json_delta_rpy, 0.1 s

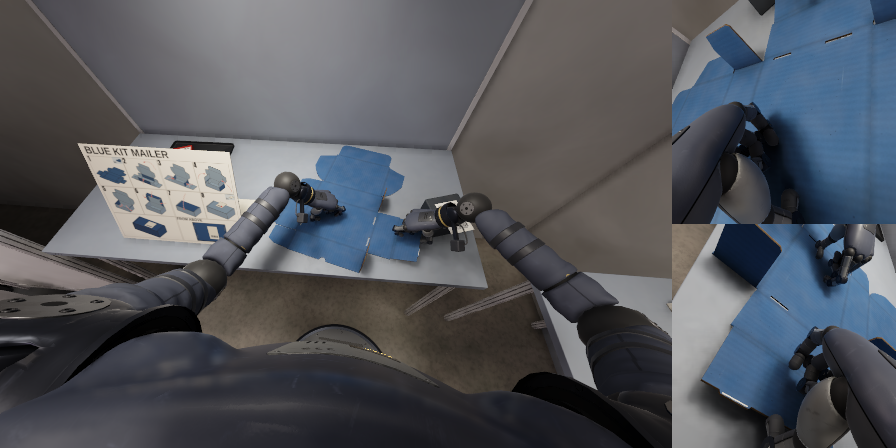R 482 -174 27, -1 -6 -100, 19 98 -6, 33, tips 16 14 108, 16 78 107, 6 44 74, -10 40 66, -22 39 60. L 534 109 -1, 1 1 -100, -42 91 0, 31, tips 14 -16 107, 16 -79 107, 6 -43 74, -10 -40 66, -21 -39 60. Base. Camera 115 9 670, 51 8 -86, 16 -99 0

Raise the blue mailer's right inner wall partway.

{"right": {"position": {"x": 1.1, "y": 4.5, "z": 5.3}, "rotation": {"roll": -1.9, "pitch": 0.3, "yaw": -0.1}, "grip": 0.29}, "left": {"grip": 0.33}}
